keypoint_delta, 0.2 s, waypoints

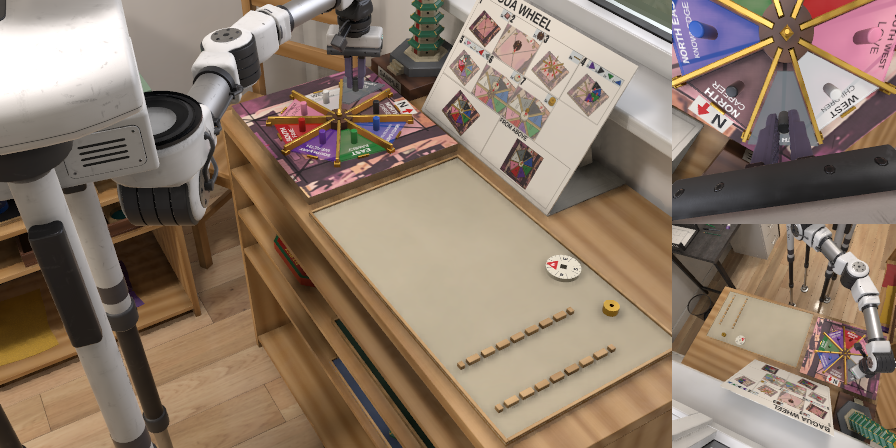R 5 866 1481, -1 100 -1, -99 -1 16, 13. Base. Camera 939, -3 65 76, 100 4 0

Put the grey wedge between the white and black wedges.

R500508499487500501512500497 B499500500
